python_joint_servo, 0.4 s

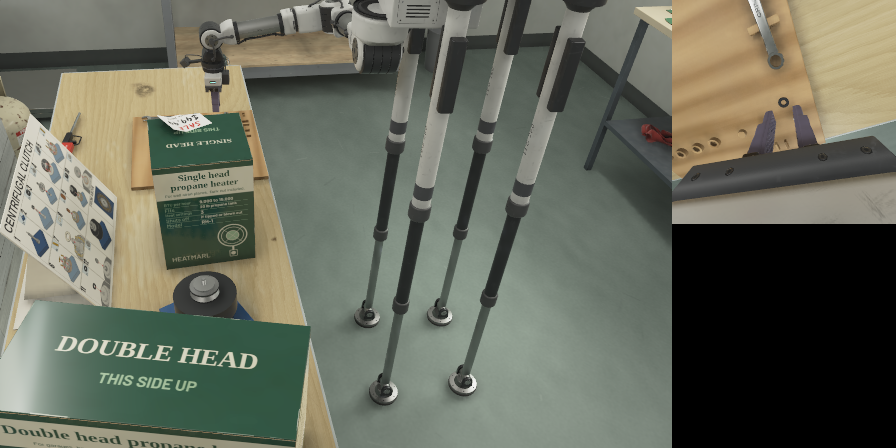R joints 88 82 -100 91 -98 81 7, 645 -357 63, -1 0 -100, -3 -100 0, 26. Torso joints 677. Base. Camera 556 1378 1035, -14 -76 -64, -99 13 6
arm.servo_j([1.528, 1.428, -1.739, 1.589, -1.715, 1.413, 0.118])
arm.gripper.move(0.026)
torso.move(0.677)
base.move(0.000, 0.000, 0.000)

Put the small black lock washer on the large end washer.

arm.servo_j([1.522, 1.385, -1.754, 1.561, -1.753, 1.397, 0.112])
